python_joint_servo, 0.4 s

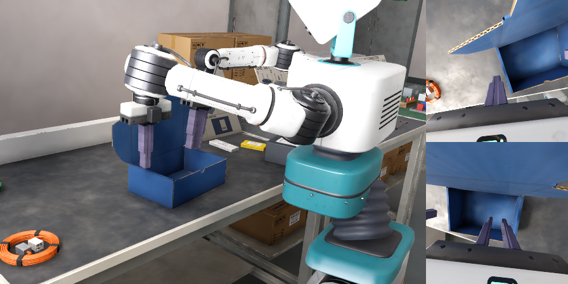R joints 99 16 -95 86 -78 80 -106, 473 11 923, 1 16 -99, -7 -99 -16, 26. L joints 111 45 -110 99 104 -82 38, 474 225 921, 0 -1 -100, -23 -97 1, 0. Torso joints 311. Base. Camera -281 1076 1350, 52 -80 -30, -83 -56 7
right.servo_j([1.734, 0.271, -1.652, 1.506, -1.369, 1.392, -1.852])
right.gripper.move(0.026)
left.servo_j([1.938, 0.781, -1.926, 1.730, 1.817, -1.436, 0.658])
left.gripper.move(0.000)
torso.move(0.311)
base.move(0.000, 0.000, 0.000)

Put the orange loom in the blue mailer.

right.servo_j([1.766, 0.496, -1.702, 1.646, -1.377, 1.414, -1.671])
left.servo_j([1.916, 0.996, -1.933, 1.732, 1.745, -1.469, 0.153])
torso.move(0.313)
